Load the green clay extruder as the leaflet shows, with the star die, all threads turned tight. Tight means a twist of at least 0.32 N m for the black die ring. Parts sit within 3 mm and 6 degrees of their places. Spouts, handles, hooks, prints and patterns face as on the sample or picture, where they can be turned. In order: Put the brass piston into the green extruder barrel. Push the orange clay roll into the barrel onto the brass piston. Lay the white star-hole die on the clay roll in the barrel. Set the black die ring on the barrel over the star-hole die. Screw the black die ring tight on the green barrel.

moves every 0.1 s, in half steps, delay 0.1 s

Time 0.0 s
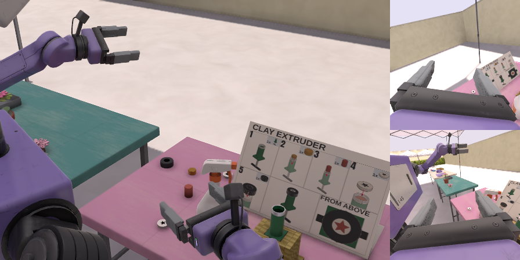C528 R497628424450507587586492550094e480648309 L456594557588507548541542419094e334628523

hold
B503500494
B510500480
L503500500 B520499460
R506502501 L510502503 B528499444
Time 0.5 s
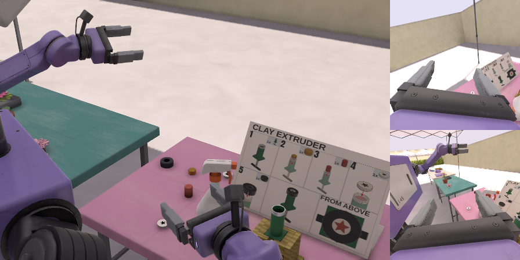C528 R501628420457507590590492544094e478648307 L470593556591506541535542416094e342628528

L514504502 B533498436
R506502498 B533498437
B528499445
B519499462
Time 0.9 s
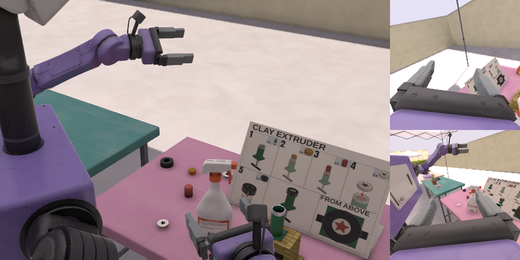C528 R513629411471507595595493530094e470648303 L503594550596507527522542412094e375627544

R494498499 L490496497 B509500481
hold
R494498502 L488498501
L494498502
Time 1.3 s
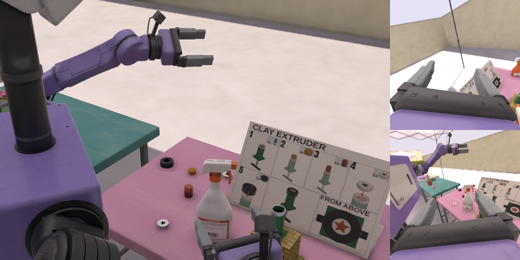C528 R514628408474507596596492526094e468648302 L508594548597507524519542411094e381628546

R501500502
hold
hold
hold
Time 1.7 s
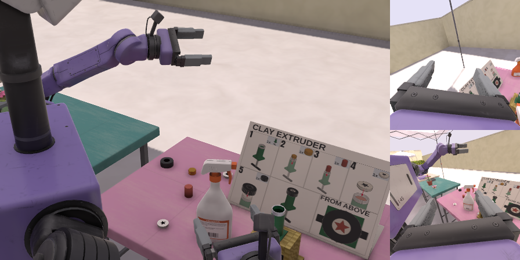C528 R514628409474507596596492527094e468648302 L508594548597507524519542411094e381628546

hold
hold
hold
L503512508497498502460
L507528515492496503460
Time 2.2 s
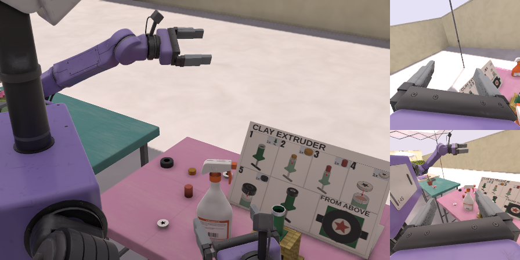C528 R514628409474507596596492527094e468648302 L508594548597507524519542411094e381628546

L515556532483492508461
L522582547476488511500
L526608559470482514500
L525624564468480515500
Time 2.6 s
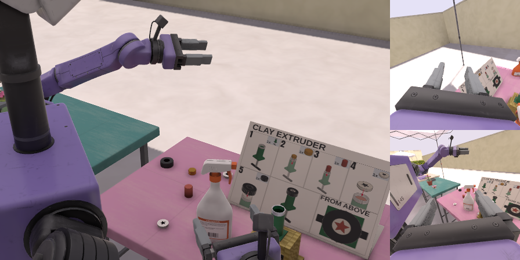C528 R514628409474507596596492527094e468648302 L511603553595514528522534409050e381627546

L520634564468478518500
L514636560470478516500
L507638558471478518500
L502640554472478517500
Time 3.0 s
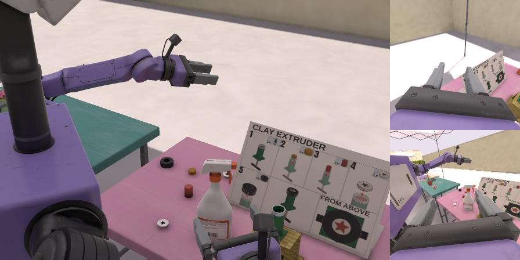C528 R514628409474507596596492526094e468648302 L514628565589530536532518407050e383625547

L494642551474478515500
L489642547474478515500
L481642543477478516500
L475640540480478516500
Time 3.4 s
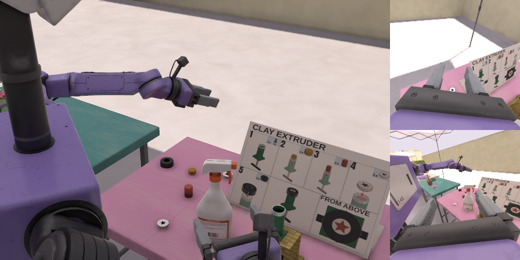C528 R514628409474507596596492526094e468648302 L514648572582541540541509409050e385623548

L467642536480478516500
L463640534481480515500
L455640530482480516500
L451638528484480515500
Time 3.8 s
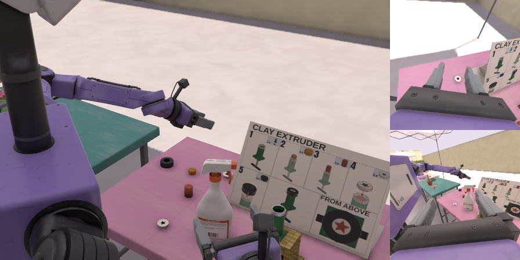C528 R514628409474507596596492526094e468648302 L508675579571554545552502415050e389619550

L449634522486482514500
L452630520487484513500
L464622513490488510500
L476612509
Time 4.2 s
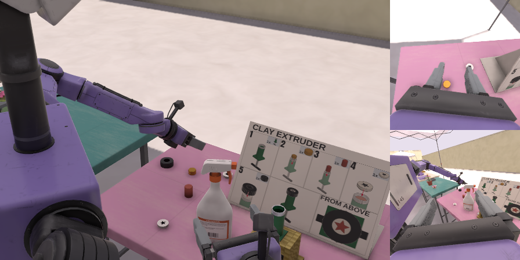C528 R514628409474507596596492526094e468648302 L500694583563562547559500419050e396616552

L488590501
L496566498498498501500
L500536497
hold
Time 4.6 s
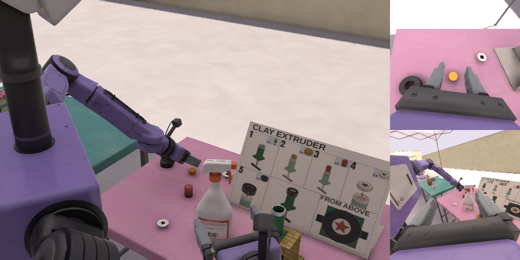C528 R514628409474507596596492526094e468648302 L498709583561564547561500421050e404616553

hold
hold
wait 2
L500508500
L501518502
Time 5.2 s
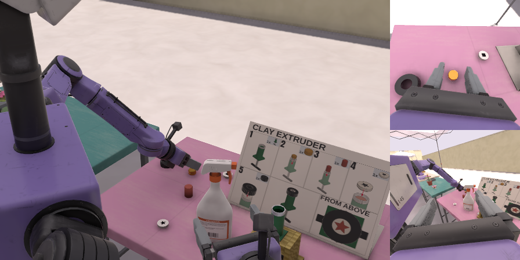C528 R514628409474507596596492527094e468648302 L498710583561564547561500421050e405616553

L502526503
L502528503
hold
L500510500
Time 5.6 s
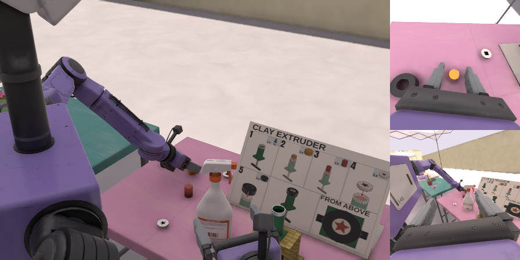C528 R514628409474507596596492527094e468648302 L499714584561564547561500421050e408618553

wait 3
L500500500500500500460
L500500500500500500460
L500500500500500500460
hold
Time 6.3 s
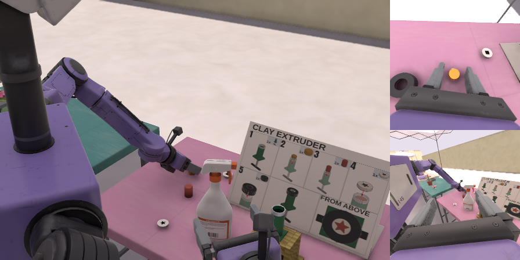C528 R514628409474507596596492527094e468648302 L499714584561564547561500421050e408618553

hold
L500500500500500500460
L500500500500500500490
L500500500500500500490
L500498500500500500490
L500488500
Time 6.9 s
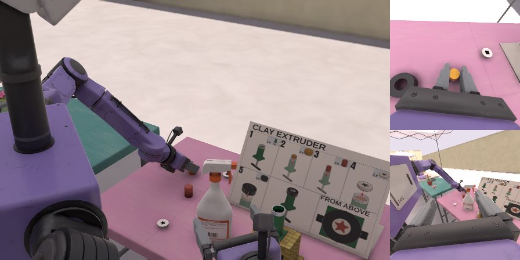C528 R514628409474507596596492527094e468648302 L499714584561564547561500421027e408618553

L500472497500502500500
L510446484
L524424466500504500500
L539410449500506500500
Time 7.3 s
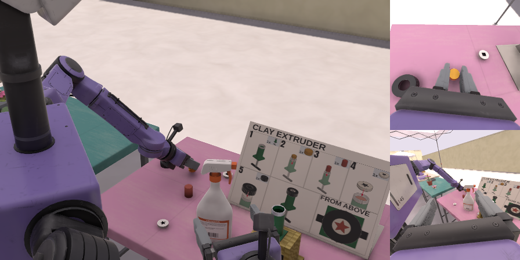C528 R514628409474507596596492527094e468648302 L500708582561564546561500420027e405615553

L547404437500508500500
L553404428500510500500
L555404424500510500500
L557404420500508500500
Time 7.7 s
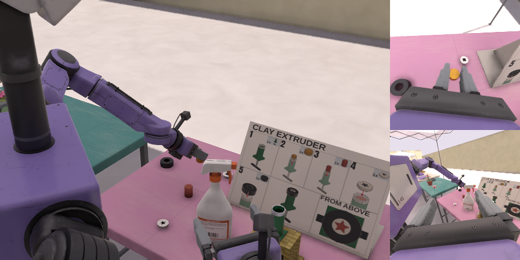C528 R514628409474507596596492527094e468648302 L508692571563564543557500418027e404610552

L558402419500508500500
L561402416500508500500
L560404415500510500500
L559408410500510500500
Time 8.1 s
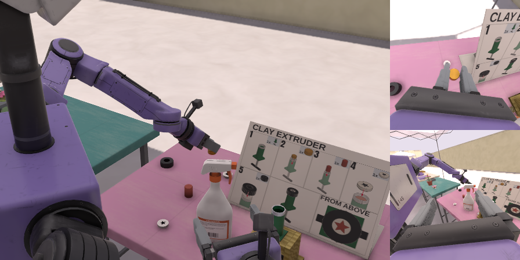C528 R514628409474507596596492527094e468648302 L519674555565564540552500415027e410600551

L558412406500510500500
L556418400500510500500
L555422395500510500500
L555430388500510500500
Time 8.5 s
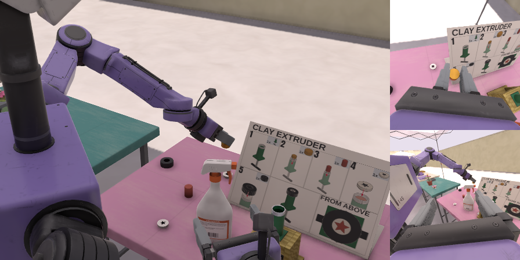C528 R514628409474507596596492527094e468648302 L527662541567565537548500412027e419590547

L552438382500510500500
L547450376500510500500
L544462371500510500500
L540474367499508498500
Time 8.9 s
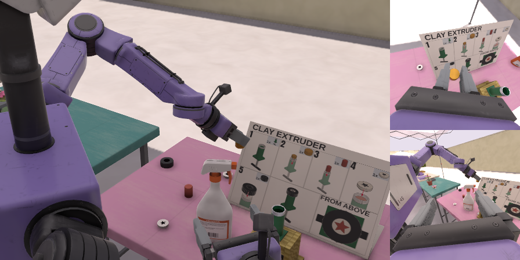C528 R514628409474507596596492527094e468648302 L536653521569565533543501410027e431582540

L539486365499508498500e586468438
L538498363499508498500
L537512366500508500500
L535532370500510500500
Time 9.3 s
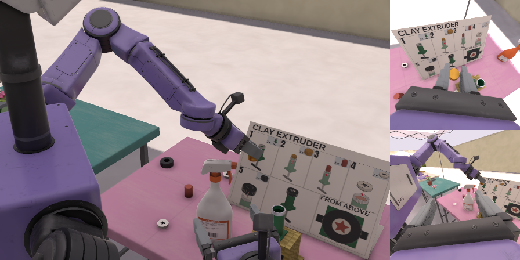C528 R514628409474507596596492527094e468648302 L543652496570564530539500408027e446577529

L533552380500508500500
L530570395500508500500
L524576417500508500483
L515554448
